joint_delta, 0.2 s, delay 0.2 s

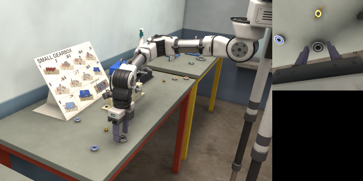R joints 15 82 -98 104 80 -84 -79, 633 296 28, 0 0 -100, -21 -98 0, 54. Torso joints 595. Base. Camera 360 1086 569, 25 -88 -40, -96 -29 5

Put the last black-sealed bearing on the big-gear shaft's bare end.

R499491492495490506498497
